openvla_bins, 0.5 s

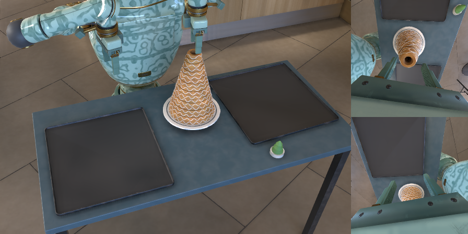R -214 -176 1304, -2 73 69, -48 -61 63, 72. L 72 -254 1362, 1 73 69, 17 68 -72, 65. Base. Camera 1084, 0 -73 -68

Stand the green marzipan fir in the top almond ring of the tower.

128 128 128 128 128 128 167 187 158 115 108 78 101 139 128 128 128
